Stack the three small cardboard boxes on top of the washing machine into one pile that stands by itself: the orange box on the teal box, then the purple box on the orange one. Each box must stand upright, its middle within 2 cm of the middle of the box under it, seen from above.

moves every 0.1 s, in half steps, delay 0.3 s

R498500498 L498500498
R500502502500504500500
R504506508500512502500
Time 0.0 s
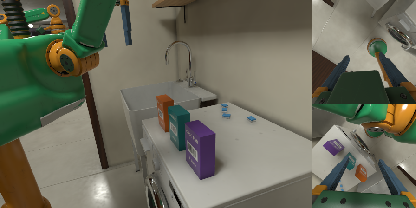C520 R471505393500600500412500548080e483468348 L389526480500600499588500452080e349478451

R510512516500520506500 L500500498
R513516524502528508500
R515518528502534508500
R513518530502536508500
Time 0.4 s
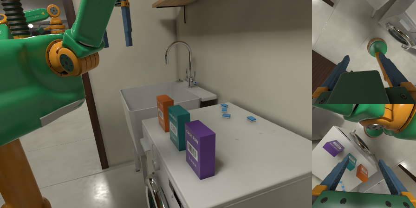C520 R472506395497600500416498555080e483468349 L389526480500600499588500452080e349478451

R513518532504536506500
R515520532504536506500
R515520530502538508500
R515518532502538508500
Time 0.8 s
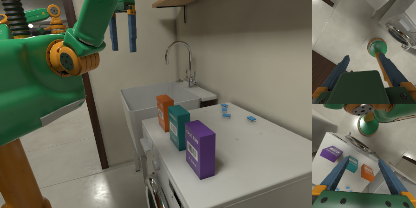C520 R475511403491600502437492577080e484467352 L389526480500600499588500452080e349478451

R515518534504536508500
R515520532504536508500e514506516
R517520532502536508500e516510516
R515518532502536508500e512506518
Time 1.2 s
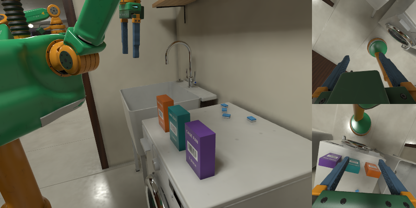C520 R478515410486599505458489590080e486467356 L389526480500600499588500452080e349478451

R515518532504538506500e512508516
R517518532504538506500e516512516
R517518532502536508500
R515518532502536508500
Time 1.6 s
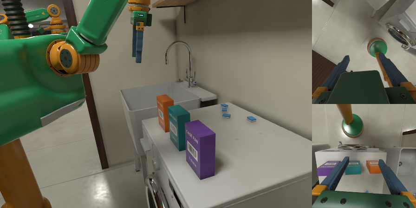C520 R482519417482598510485487598080e489469360 L389526480500600499588500452080e349478451

R515518534504536506500
R517518534504536506500e512510516
R517518534502538508500e516514516
R517518532502538508500
